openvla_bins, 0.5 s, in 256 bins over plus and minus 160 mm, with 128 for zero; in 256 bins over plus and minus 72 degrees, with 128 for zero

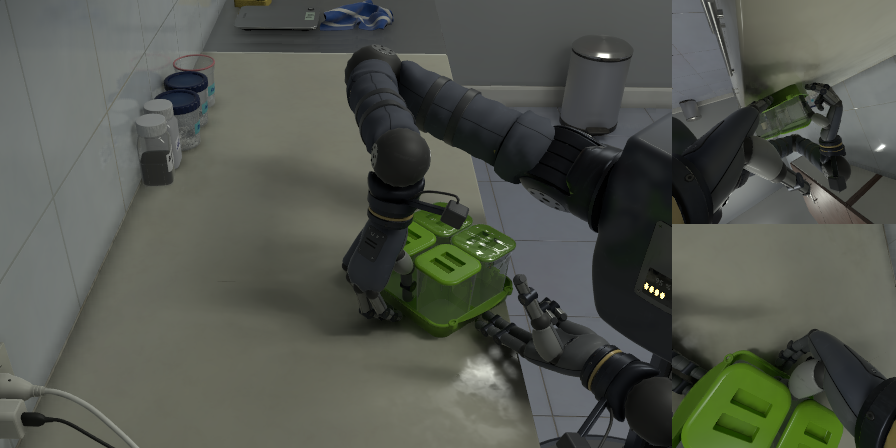R 87 109 1066, 35 58 74, -69 69 -21, 15, tips 15 31 124, 23 61 126, 6 62 125, -10 40 66, -21 39 60. L 210 85 958, -57 -81 14, 19 -30 -93, 96, tips 20 13 123, 27 -143 98, 5 -154 102, -10 -38 59, -24 -37 54. Camera 710, 0 -83 -56

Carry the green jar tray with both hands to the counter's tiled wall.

130 130 132 124 125 132 0 127 134 128 128 121 128 128 121 128 128 128 128 128 128 128 128 124 126 128 128 128 255 128 128 128 128 128 128 128 128 128 128 128 128 128 128 128
